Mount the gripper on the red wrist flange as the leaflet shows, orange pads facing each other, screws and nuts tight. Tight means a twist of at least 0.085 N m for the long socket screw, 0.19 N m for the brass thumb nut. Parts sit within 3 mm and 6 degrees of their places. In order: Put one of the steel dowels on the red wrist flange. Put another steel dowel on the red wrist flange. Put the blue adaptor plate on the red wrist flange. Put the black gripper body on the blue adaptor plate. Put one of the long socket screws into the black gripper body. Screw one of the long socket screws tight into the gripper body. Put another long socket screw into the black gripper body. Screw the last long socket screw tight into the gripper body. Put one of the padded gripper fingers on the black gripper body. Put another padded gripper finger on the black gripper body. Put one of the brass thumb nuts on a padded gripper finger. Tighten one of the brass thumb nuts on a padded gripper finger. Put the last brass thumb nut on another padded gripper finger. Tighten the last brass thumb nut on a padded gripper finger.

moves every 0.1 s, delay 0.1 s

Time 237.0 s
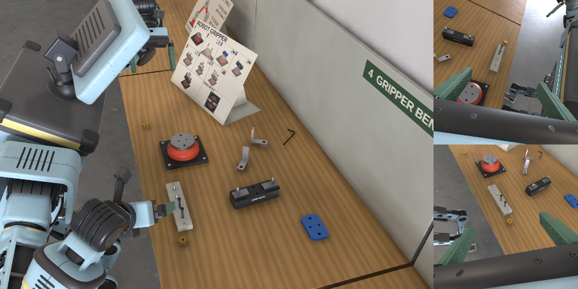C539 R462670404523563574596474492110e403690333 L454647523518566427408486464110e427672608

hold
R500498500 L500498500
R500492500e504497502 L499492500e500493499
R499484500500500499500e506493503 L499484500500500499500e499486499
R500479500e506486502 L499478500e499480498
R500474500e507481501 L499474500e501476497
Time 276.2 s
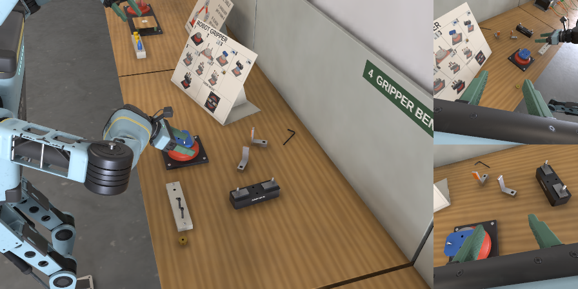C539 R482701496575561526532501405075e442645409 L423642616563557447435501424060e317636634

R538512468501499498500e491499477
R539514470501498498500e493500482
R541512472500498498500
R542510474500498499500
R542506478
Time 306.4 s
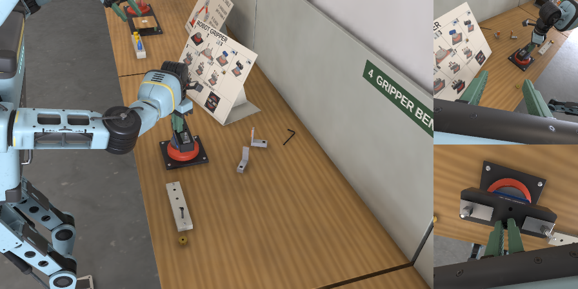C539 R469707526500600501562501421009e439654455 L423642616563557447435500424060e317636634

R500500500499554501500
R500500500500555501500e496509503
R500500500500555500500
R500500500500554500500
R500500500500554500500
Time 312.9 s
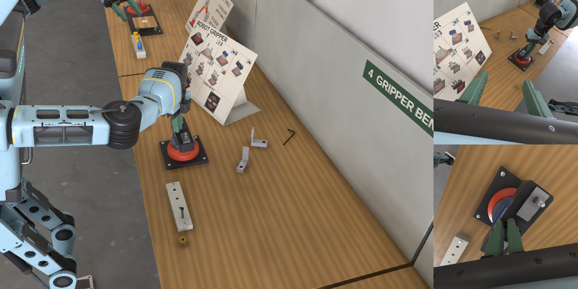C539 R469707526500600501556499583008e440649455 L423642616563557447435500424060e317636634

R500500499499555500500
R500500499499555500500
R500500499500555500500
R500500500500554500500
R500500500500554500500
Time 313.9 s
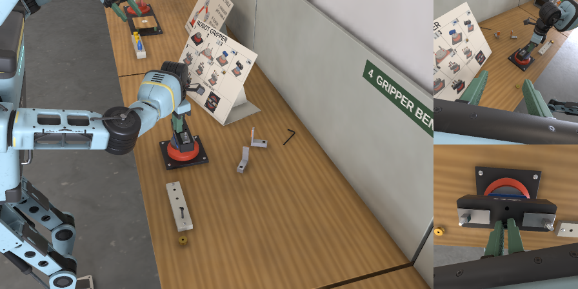C539 R469707526500600501535501406008e438656455 L423642616563557447435500424060e317636634

R500499500500555500500
R500499500500554500500
R500499500500554501500
R500499500500555501500
R500499500500555500500
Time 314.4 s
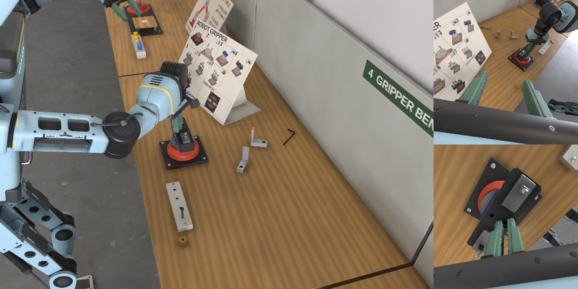C539 R469707526500600502437501423008e437659456 L423642616563557447435500424060e317636634

R500499500499554500500
R500499500500555501500
R500499500500551500500
R500499500500531500500
R500499500500511500500
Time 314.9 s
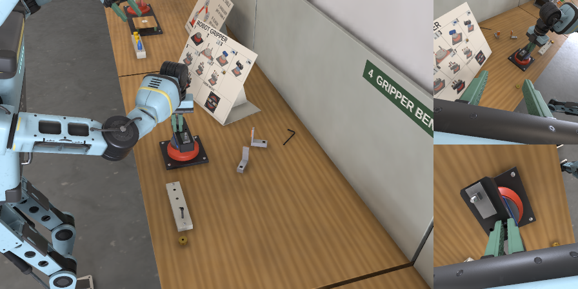C539 R469707526500600501400500503008e435662457 L423642616563557447435500424060e317636634

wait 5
R500498500
hold
hold
R500498499500500500510
R500498500500500500508
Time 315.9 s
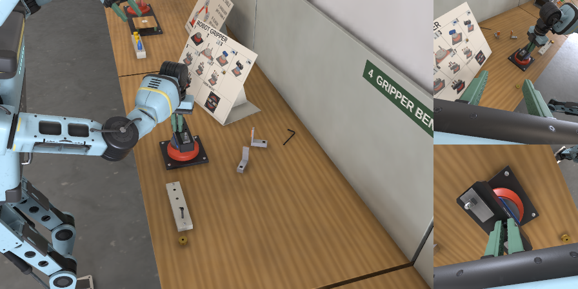C539 R469707526500600501401500513009e435663457 L423642616563557447435500424060e317636634

hold
hold
R500501499500487500500
R500501499500465500500
R500500500500451500500
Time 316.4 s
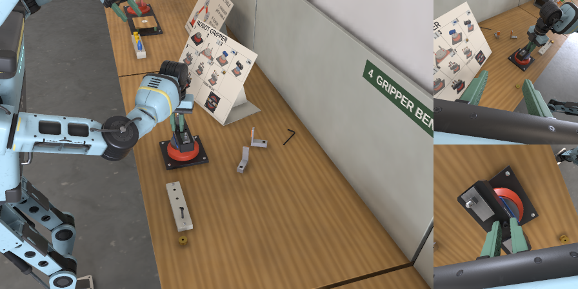C539 R469707526500600501400500505016e435662457 L423643616563557447435500424060e317636634

R500499500500447500500e503495499
R500500500500445500500
R500500500500445500500
R501499500500446499500
R500500500501446500500
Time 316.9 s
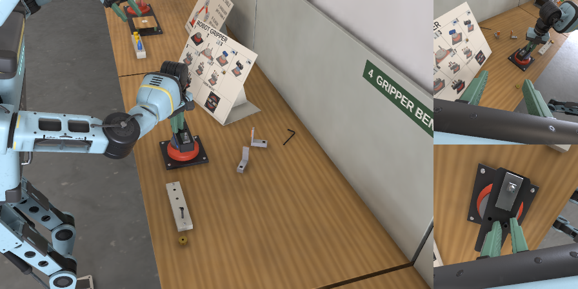C539 R469707526500600501442501419016e437659456 L423642616563557447435500424060e317636634

R500500500500446500500
R500500500500445500500
R500500500500445500500
R500499500501446500500
R500500500501445500500
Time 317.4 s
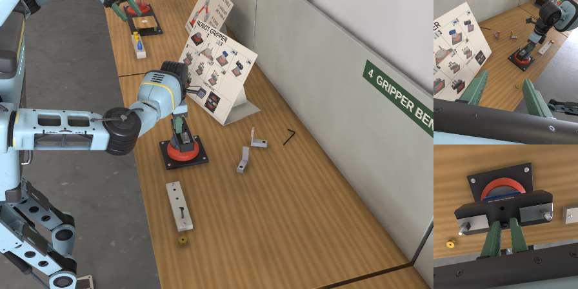C539 R469707526500600501550501413016e439654455 L423642616563557447435500424060e317636634

R500500500500446500500
R500499500500446500500
R500500500500445500500
R500500499500446500500
R500500500500446500500
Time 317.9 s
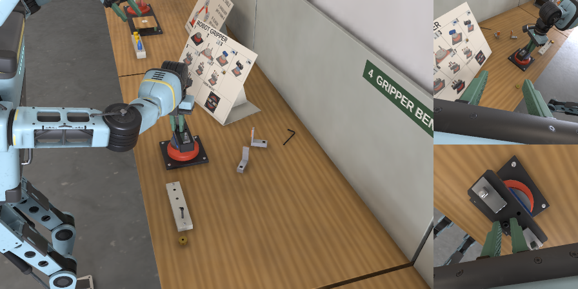C539 R469707526500600501599500489016e440651455 L423642616563557447435500424060e317636634

R500500500501445500500
R500500500501446500500
R500499500500446500500
R500499500500446500500e500499501
R500500500500445500500
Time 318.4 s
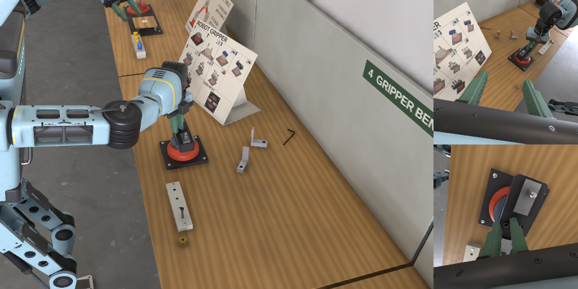C539 R469707526500600501551499586016e441648454 L423642616563557447435500424060e317636634

R500501500500445500500
R501500500500445500500
R500500500500446500500
R500499500500446500500
R500499500500446500500
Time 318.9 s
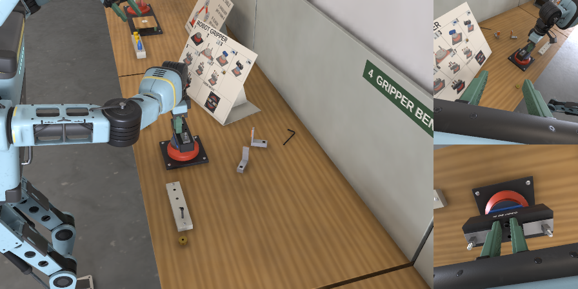C539 R469707526500600501461499592016e441647454 L423642616563557447435500424060e317636634

R500500500500458500500
R500501500500479500500
hold
R500500500
R500500500500501500484
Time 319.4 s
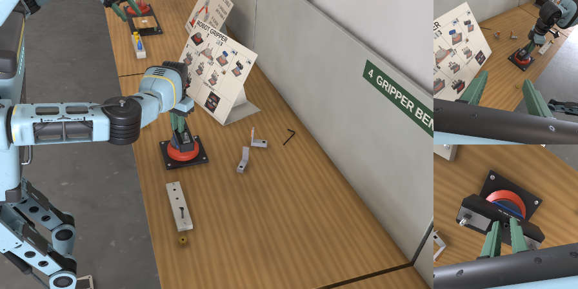C539 R469707526500600501416500554016e441646454 L423642616563557447435500424060e317636634

hold
hold
hold
R501500499500512500500
R501500499500534500500
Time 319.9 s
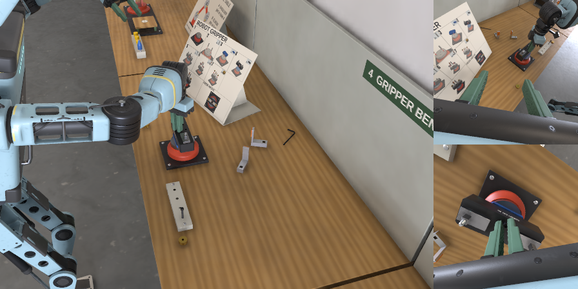C539 R469707526500600501418499557008e441646454 L423642616563557447435500424060e317636634

R501500499500550500500
R501500499500555500500
R501500499500555500500
R501500499500555500500
R501500499499555500500
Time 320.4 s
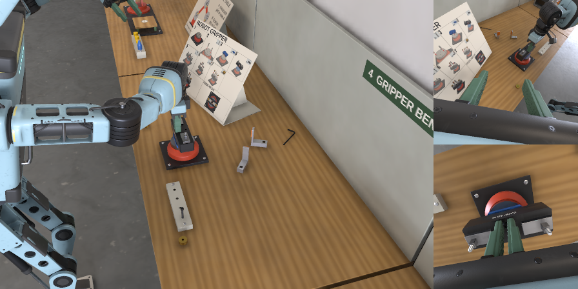C539 R468707526500600501487499599008e441647454 L423642616563557447435500424060e317636634

R501500499499555500500e498507501
R501500499500556500500
R500500499500556500500
R500500499499554500500
R500500499499555500500
